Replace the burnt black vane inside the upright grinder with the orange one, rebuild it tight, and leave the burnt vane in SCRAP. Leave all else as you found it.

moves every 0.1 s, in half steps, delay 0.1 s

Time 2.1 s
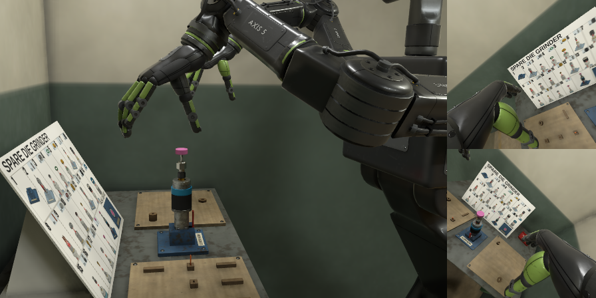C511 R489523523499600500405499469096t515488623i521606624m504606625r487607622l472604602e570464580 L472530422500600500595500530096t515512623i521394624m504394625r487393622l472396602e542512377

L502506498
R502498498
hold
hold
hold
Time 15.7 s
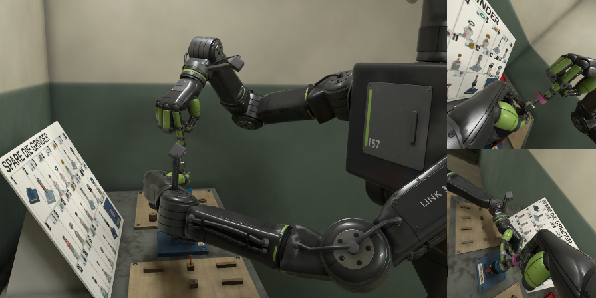C511 R475543473500600500442500418000t521544580i518548625m506543574r490540566l478539560e517535549 L474563471537503593593500463004t515467625i515439625m506456574r490460566l479461559e546566383

Lt501487496i502512496m500500499
Lt503468485i505529485m500500497r500500497l500500498
Lt507453471i509541472
Lt507452469i509542470m500500497r500500497l501500497
L507496497t507453470i509543469m500500497r500500497
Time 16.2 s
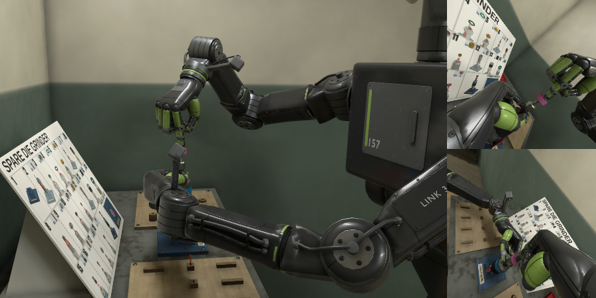C511 R475543473500600500442500418000t521544580i518548625m506543574r490540566l478539560e517535549 L474563471537503593593500463000t515464624i516442625m506456572r490460563l479461558e546566383

L509496496t507456472i510545468m500500497l501499498
Lt507459474i511548466m500500497r500500497l500500498e498496494
L504498499t507462476m500500497r500500497l500500498
hold
Li512551465m500500497r499499498l500499498
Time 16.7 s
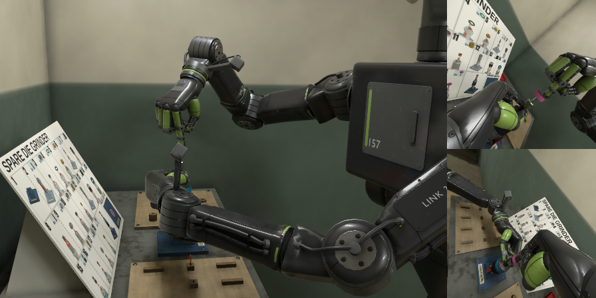C511 R475543473500600500442500418000t521544580i518548625m506543574r490540566l478539560e517535549 L474563471537503593593500463000t515459622i515436625m506456567r491460559l479461554e546566382

R504500499
R504504499 Lm500500497r500499498l500499498
R504510499
R502512499
R502518499i499502501 Lt506463477m500499499r499499499l500499499
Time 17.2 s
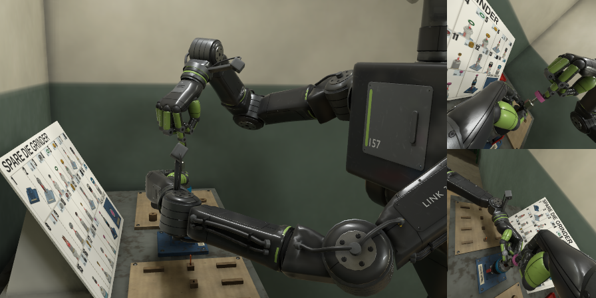C511 R475544473499600499442499418000t521544580i518545624m506543574r490540566l478539560e518536550 L475563471537503593593500462000t515459622i515436625m507456563r490459557l479459552e546566382

R500522500i499504501
R501528502i499504502
R501530502t500501500i498507502 Lr500498500
R501534504i498509503
R501534502i497512505
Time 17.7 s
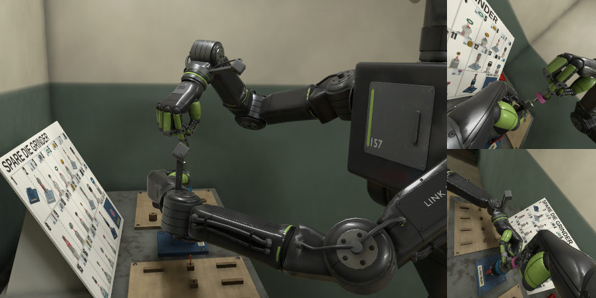C511 R475545472498600498442498418000t521544580i519539620m506543574r490540566l478539560e519536550 L475563471538503593593500462000t515459622i515436625m507455563r490457556l478458551e546566382

R501534502i497515506
R501536502
hold
R500538504i497516506
Ri496518506
Ri496520507
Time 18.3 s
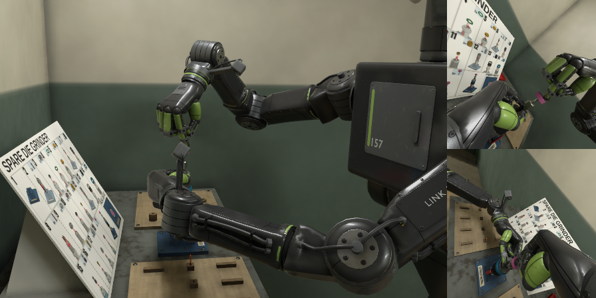C511 R475545472499600498442498418000t521543580i519538620m506543574r490540566l478539560e519536550 L476563471538504593593500462000t514459622i515436625m507455563r490457556l478458551e546566382

Ri496521507
R499540503i496521506
R499540503506500498500i496523506
Ri495524507 Lt508464478
hold
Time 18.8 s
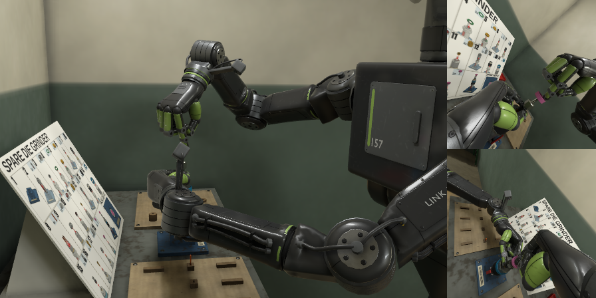C511 R475544472498600498442498418000t521543580i518541622m506543574r490540566l478539560e519536550 L475563471537504593593500463000t514459622i515436625m507455563r490457556l478458551e546566382

Ri496523505
Ri495525506
R499542503i495526506
R499540503i495527505
Ri495528505 L497500499500496500500
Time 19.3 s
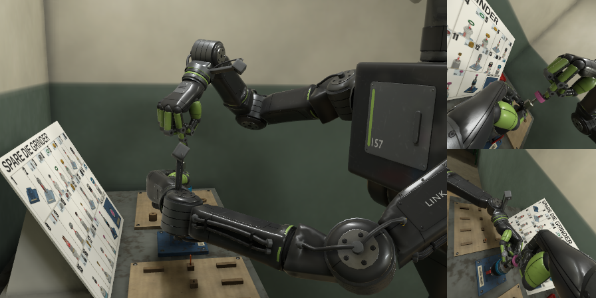C511 R476544472498600498442497418000t521544580i518544623m506543574r490540566l478539560e519536550 L475563471537504593593500463000t515459622i515436625m507455563r490457556l478458551e546566382

Ri495529505 L500504500500486500500e511508474
Ri495526506 L502508499500480500500
Ri495523506 L504512499500480500500
Ri496520506 L503514501499480498500t506465479i512552464
Ri496519506 L501512502499478498500e512506471
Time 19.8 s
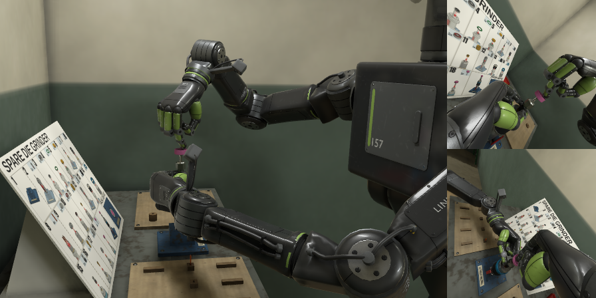C511 R476544472498600498442497418000t521544580i518547622m506543574r490540566l478539560e519536551 L476563471525503597597501475000t516458622i515435625m507455563r490457556l478458551e549569377

Ri496517506 L501512502499478498500t505467480i512553463
Ri497516506 L498512501499478496500
Ri496518506 L498512501499478496500
Ri497517505 L499512503499478498500
Ri496518506 L499512503499478498500e450400460
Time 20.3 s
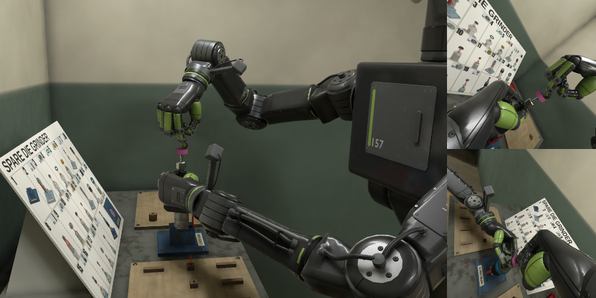C511 R476544472498600499442498418000t521544580i518543622m506543574r490540566l478539560e519536550 L476563471506503600600501494000t516458622i516435625m507455563r490457556l478458551e550566368

Ri497517506 L498512501499478498500e450400477
R499536503 L496512500497476497500e466430496
R501538502i496518506 L497512499497476497500e479460506
Ri496518506 L496514500497482497500e490480506
Ri496518507 Le494492507
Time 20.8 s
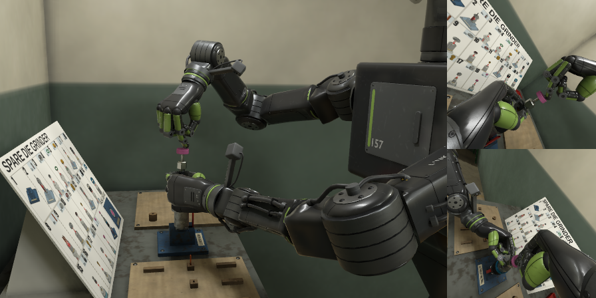C511 R475545473498600499442498418000t521544580i519538619m506543574r490540566l478539560e519536550 L477563472485502599599501515000t517458622i516436625m507455563r490457556l478458551e540547363

R498536501 L492512497
R500536500
R500536500i496519509 Lt503463478i511550465
R500536500i496518509
R500538500
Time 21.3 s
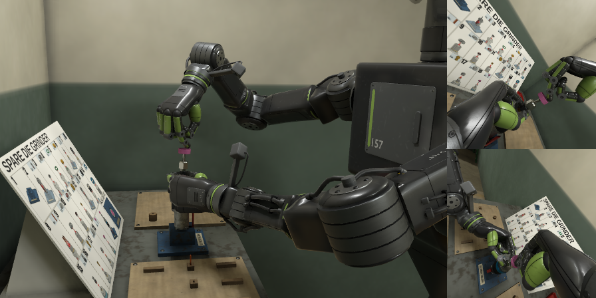C511 R475546473499600499442499419000t521544580i520535617m506543574r490540566l478539560e519537551 L477563472482503598598501518000t517460623i516438624m507455563r490457556l478458551e539545364

hold
hold
R501538502 L492510497499490498500
Ri495522510 L493510499499482498500
Ri495523511 L495512498499478498500
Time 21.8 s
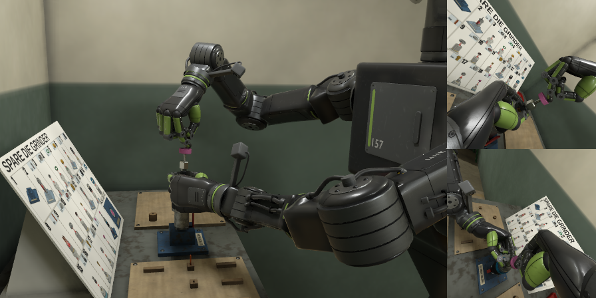C511 R475546473499600500442499419000t521544580i520532615m506543574r490540566l478539560e519537550 L477563472480502598598501520000t517461623i516438624m507455563r490457556l478458551e539545364

Ri495524511 L495512498499476498500
L493512499499476496500
R500538500i495525511 L493512499497478497500
L493512499497478499500
R502538499i495525512 L493512499499476498500
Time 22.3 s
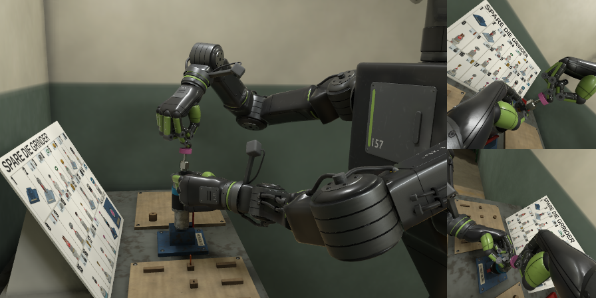C511 R475547473499600500442499419000t521544580i521532614m506543574r490540566l478539560e519537550 L477563472461503592592501539000t517461623i516438624m507455563r490457556l478458551e538546368

L493510499499476498500e505530528
R502538499 L492510501499476498500e511540528
L492510501499478498500e516548530
L491510499501478497500e520550533
R502540499 L489510500501476497500e521550537
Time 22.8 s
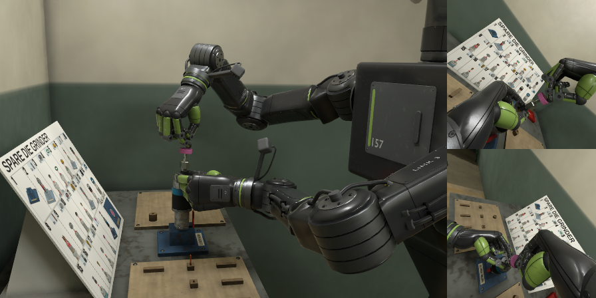C511 R475547473499600500442499419000t521544580i521531613m506543574r490540566l478539560e519537550 L478563472444503583583501556000t517461623i516438624m507455563r490457556l478458551e540554375

L489510500499476498500e520546539
Ri494525513 Le513528527
hold
hold
Ri494526513
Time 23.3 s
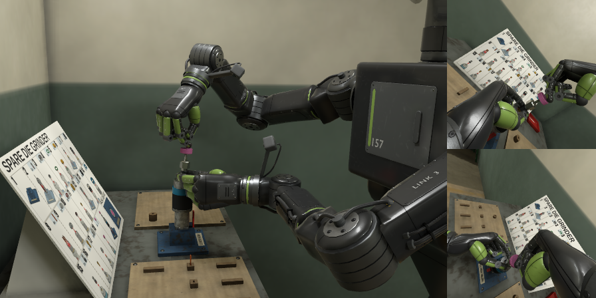C511 R475547473499600500442499419000t521544580i521531613m506543574r490540566l478539560e519537551 L478563473433502574574501567000t516461623i516438624m507455563r490457556l478458551e544563381

hold
hold
hold
R503532497 L486502497e502506506
R503522497i494527514 L486496497t503470485i508540477e504510505
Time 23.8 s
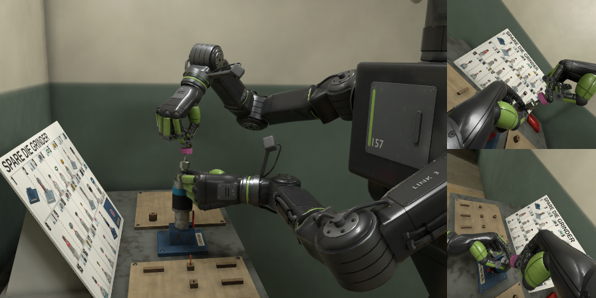C511 R475547473499600500442499419000t521544580i521530613m506543574r490540566l478539560e519537551 L478563473433502574574501567000t516461623i516438624m507455563r490457556l478458551e544563382

R501508497i494526513 L488496496t501489496i502515495
R502494495 Lt501501500i500499500
R502482495 Lt501502499i500496500
R502472495i496518506 L502496499500500500500t501504500i501495500
R503468497i498507502 L527494476t499519501i500486501m500501505r500502503l500501504e525526481
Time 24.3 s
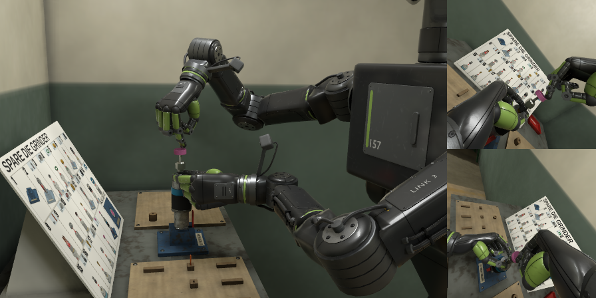C511 R475543473500600501442501418000t521544580i517549624m506543574r490540566l478539560e517536549 L476563472432503574574500568003t516463623i515435625m507455563r490457556l478458551e545564381

R505470496i501495499 L549494446t499519501i500487501m500501506r500501503l500501503e539534448
R507480495i501491498 L549496424501506502500t499513501i499494501m500500506r500502506l501502506e535514419
L533498416501514502500t499504500i499502500m500500506r500501503l500501503e531492399
Ri501496499 L512500407503524501500m500500505l500500503e535470383
L496500398503530501500t500499500m500501504r500500502l500500502e544452373
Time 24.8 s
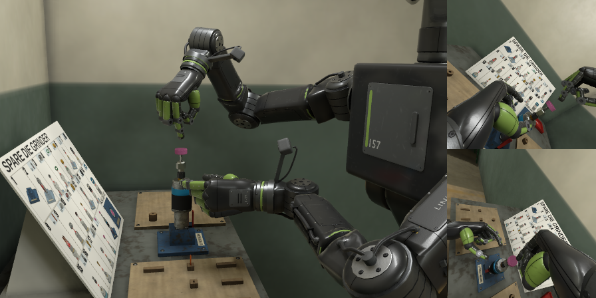C511 R475538473500600500442500418000t521544580i517550625m506543574r490540566l478539560e515534547 L485563457436503577577500564027t515482624i515424626m507456570r490459562l478461556e552568364

Ri500499500 L487502393503534501500e553446380
L487502393503536501500r500500502
L487500393503534503500r500500502l501500501
L489498397501534504500
L491502413500530500500r500500502
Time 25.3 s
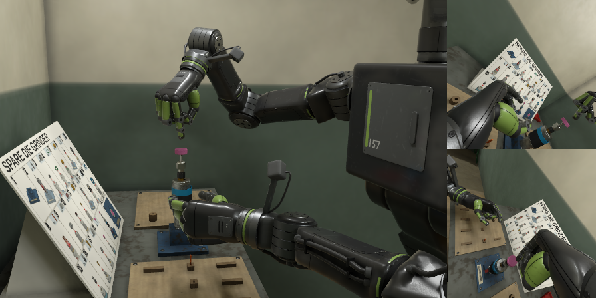C511 R475538473500600500442500418000t521544580i517548625m506543574r490540566l478539560e515534548 L482563429462500593593500538024t515481624i515426625m507457574r490459564l478461559e568557335

L492506426499524498500r500501501e560572521
L493506434500522500500e543572537
L497502456501514502500e520544529
L502496484e505516513
Le500504504
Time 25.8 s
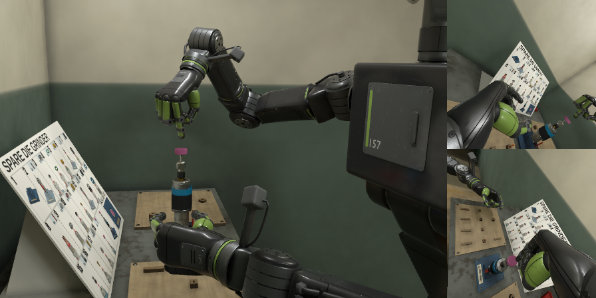C511 R475538473500600500442500418000t521544580i517548625m506543574r490540566l478539560e515534548 L480565410483500599599499517024t515481624i515426625m507457574r490460566l479461559e582570337

hold
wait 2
Rt500500501i500502501 L502498499
Rt499500513i499513503m500500508
Rt497486535i500534504m499506528
Rt495458542i504548501m499532546
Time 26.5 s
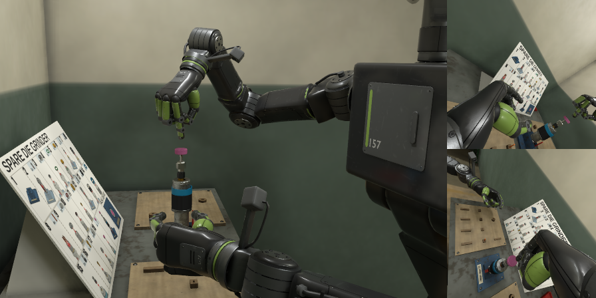C511 R475538473500600500442500418000t521544584i517551625m506543576r490540566l478539560e515534548 L480564410483500599599500517024t515481624i515426625m507457574r490460566l479461559e582571338

Rt495447527i506543497m500556540l501500500
Ri506529495m501549520
Rt499480497m502533503
Rt500493498
hold
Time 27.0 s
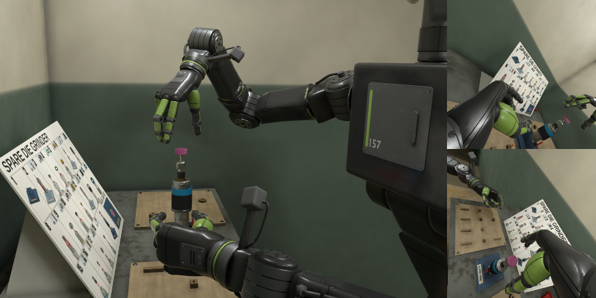C511 R475538473500600500442500418095t515491624i523604625m506600625r490540566l478539560e515534548 L480564410483500599599500517024t515481624i515426625m507457574r490460566l479461559e582571338

Rm500502500
Rt500499500
hold
Rt500506501i500496501m500496500
R504504499t500517501i500488501m500487500
R504510499t500516501i500488500m500487500
R504512499t500514500i501492499m500487500
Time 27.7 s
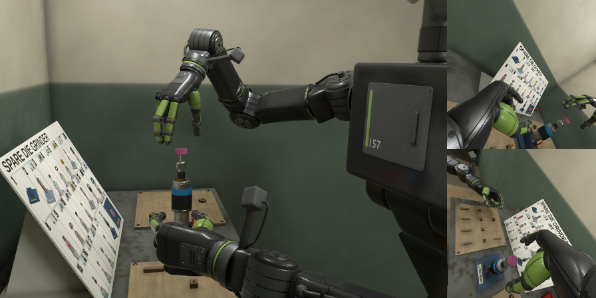C511 R475539473500600500442500418082t515499624i523596626m506598625r490540566l479539560e515534548 L480564410483500599599500517024t515481624i515426625m507457574r490460566l479461559e582571338

R504512499t500514500i501491499m500488500
R506514498t500513500i500487500m500488500
R506514498t500507500i500487500m500488500
R504508499t500504500i500494500m500495500
Rt500502500i500495500m500495500
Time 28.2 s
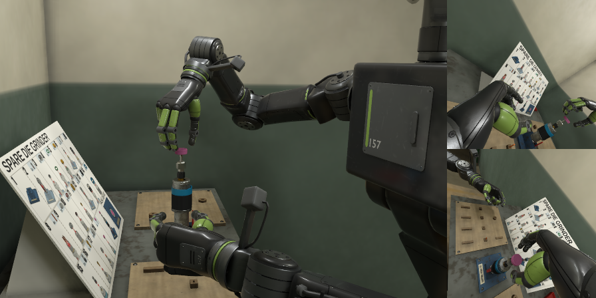C511 R475543473500600500442500418047t515516624i524579625m506579625r490540566l479539560e517536549 L480564410483500599599500517024t515481624i515426625m507457574r490460566l479461559e582571338

Rt501510499i499495500m500495499r500500499l500501499
Rt500501500i500498500m500498500l500501500
Rt501511498i500494499m500494499r500500498l501501499
R502504499t500499500i500499500m500500501r500500501l501500500
R500512496t500506500i500497500m500497500r500500499l500500499
